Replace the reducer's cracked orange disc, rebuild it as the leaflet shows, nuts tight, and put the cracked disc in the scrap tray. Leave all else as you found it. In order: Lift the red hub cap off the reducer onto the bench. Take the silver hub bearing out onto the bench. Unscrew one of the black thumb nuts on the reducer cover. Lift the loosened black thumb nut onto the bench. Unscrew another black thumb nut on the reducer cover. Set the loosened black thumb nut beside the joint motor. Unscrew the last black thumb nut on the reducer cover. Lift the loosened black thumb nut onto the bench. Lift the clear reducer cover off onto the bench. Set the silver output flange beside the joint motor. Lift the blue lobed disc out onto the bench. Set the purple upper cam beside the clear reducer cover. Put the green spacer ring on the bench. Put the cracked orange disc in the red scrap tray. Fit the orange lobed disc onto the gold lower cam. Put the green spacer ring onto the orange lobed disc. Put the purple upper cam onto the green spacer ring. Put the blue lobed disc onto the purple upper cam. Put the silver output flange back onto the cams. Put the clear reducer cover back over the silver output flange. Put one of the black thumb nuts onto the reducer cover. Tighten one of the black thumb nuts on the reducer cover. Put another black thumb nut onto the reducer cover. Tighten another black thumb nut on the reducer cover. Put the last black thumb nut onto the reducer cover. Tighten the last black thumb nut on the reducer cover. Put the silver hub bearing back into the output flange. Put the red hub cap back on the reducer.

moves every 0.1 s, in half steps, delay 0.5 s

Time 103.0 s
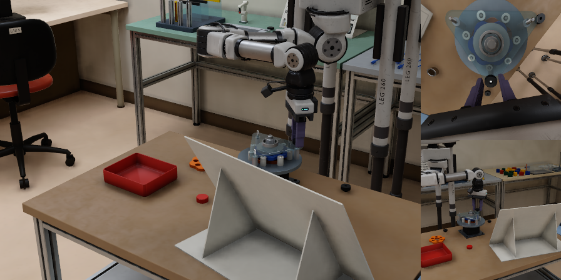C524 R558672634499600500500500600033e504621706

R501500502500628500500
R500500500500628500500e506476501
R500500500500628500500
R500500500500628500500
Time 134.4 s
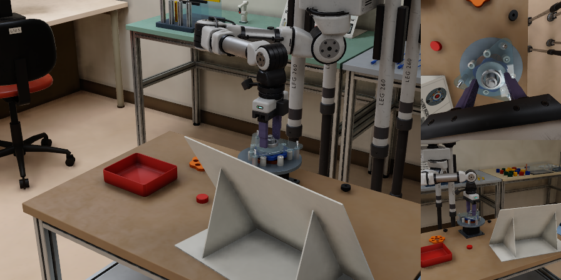C524 R540673637500600500556500583057e502620718

hold
R500500500500500500460
R500500500500500500460
R500500500500500500490
R500500500500500500490
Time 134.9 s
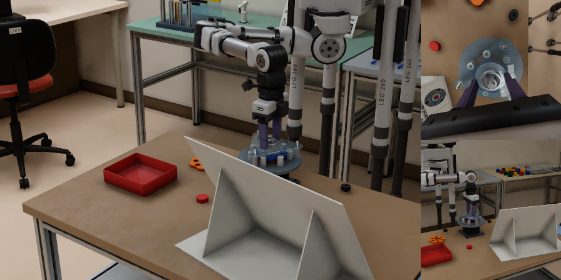C524 R540673637500600500556500583057e502621718

R500500500500500500490
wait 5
R500482500
R500462500
R502450499
R505450497
R523464484
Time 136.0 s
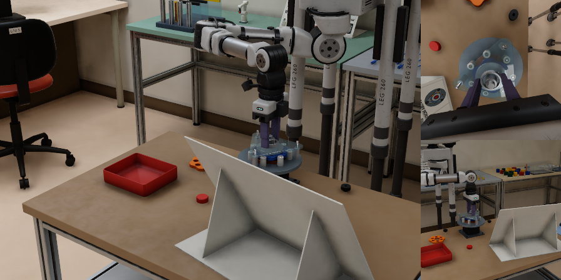C524 R540673637500600500556500583043e502621718

R543480468
R568492451
R583498441
R591502438
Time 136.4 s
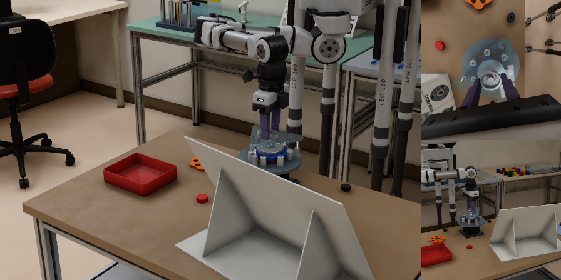C524 R540666637500600500556500583043e502618718

R591508438
R590514436e541504401
R588520437
R588526437498500501500
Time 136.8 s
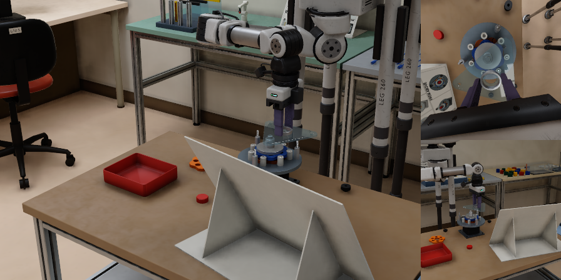C524 R551662629500600500556500583043e504614709

R586528438
R586532438
R583536441
R578550447
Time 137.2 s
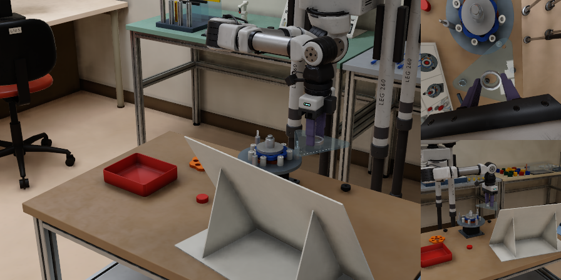C524 R569664616500600500556500583043e512612688

R568568454
R548588467
R527598479
R510598490
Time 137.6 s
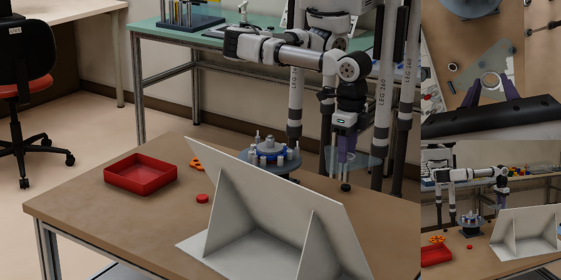C524 R587670603499600500556500583043e523614670

R503586498
R500562500
R500538500
R498518501
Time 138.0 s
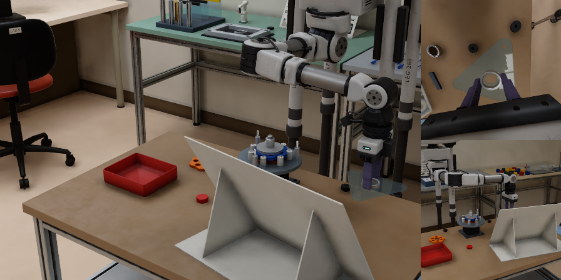C524 R599685595499600500556501583043e534620658

hold
hold
R500500500
R500502500500500500514
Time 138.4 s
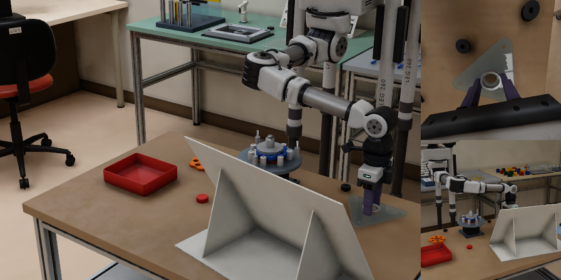C524 R600701594499600499556501583043e536629656

hold
hold
hold
hold
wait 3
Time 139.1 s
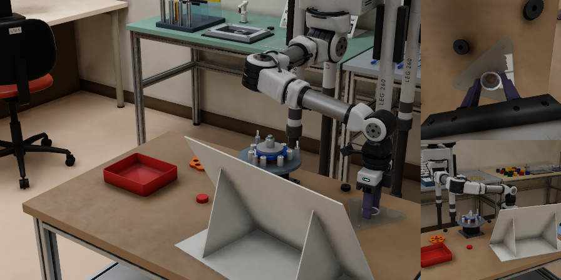C524 R600703594500600500556500583043e536630656

R500472500
R497444502500500500480
R485416510e481462518
R467410523e470462528
R446416537
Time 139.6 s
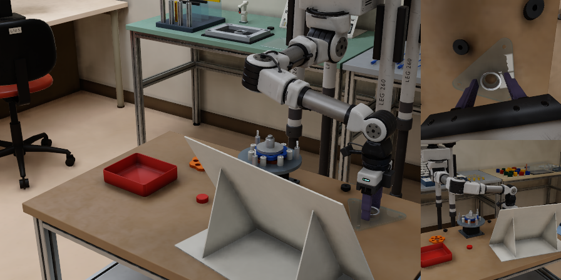C524 R600703594500600500556501583057e536630656

R427430550
R415448560
R412456563
R409460565
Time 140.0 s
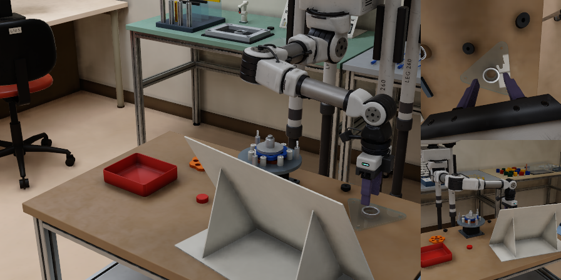C524 R598691596500600499556501583046e534626657

R408460563
R408460563
R410462564
R410466564
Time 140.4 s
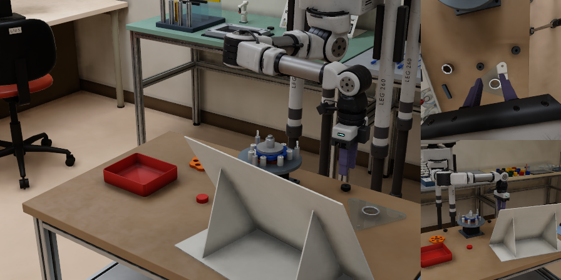C524 R583677606500600499556501583037e523618669

R409470565
R411480561
R421492554
R444506538
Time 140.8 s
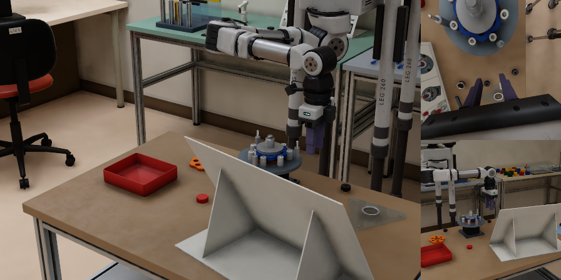C524 R564669619500600499556501583037e511614689

R467514523e492518534
R487512509
hold
hold
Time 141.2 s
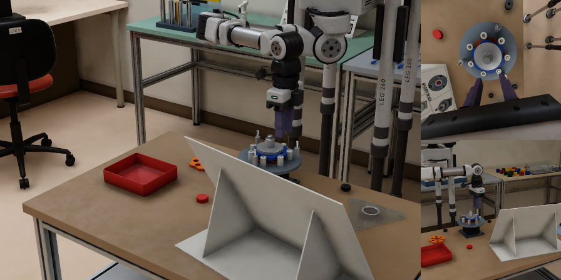C524 R546664632500600499556501583037e504613709

hold
R500520500
R501538502
R501546502
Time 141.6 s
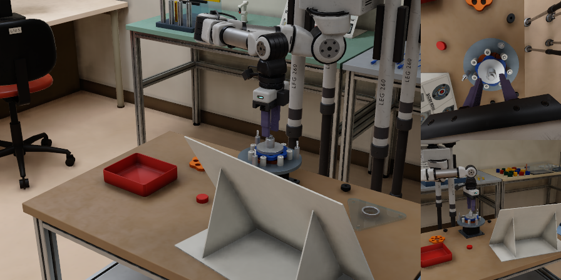C524 R540665637499600500556501583037e503615718

R501536502
R500522500
hold
hold
R500500500500500500463
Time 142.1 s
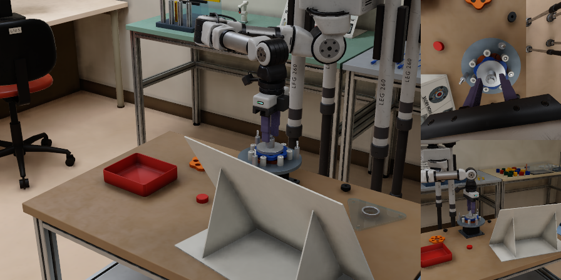C524 R540670637499600500556501583037e502617718

hold
hold
hold
hold
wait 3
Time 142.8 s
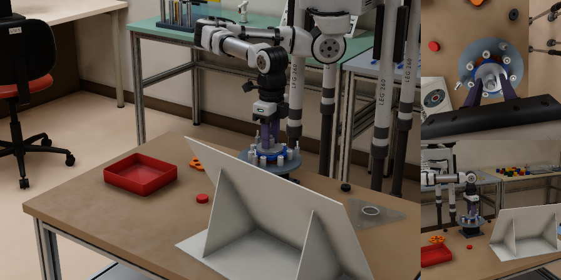C524 R540674637499600500556501583037e502619718

R500480500
R500460500
R497446499
R490446500
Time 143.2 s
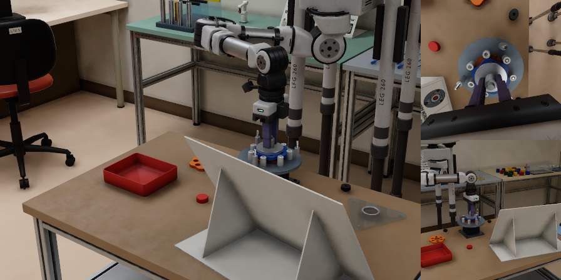C524 R540674637499600500556501583023e502619718

R472448498
R451456495
R431472494
R418492493
R407520491
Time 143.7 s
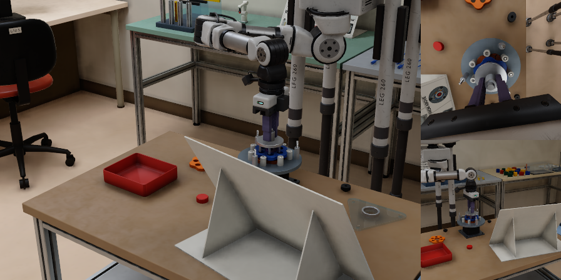C524 R540668637499600499556501583023e502616718

R402544492
R405562492
R413572494
R431588494
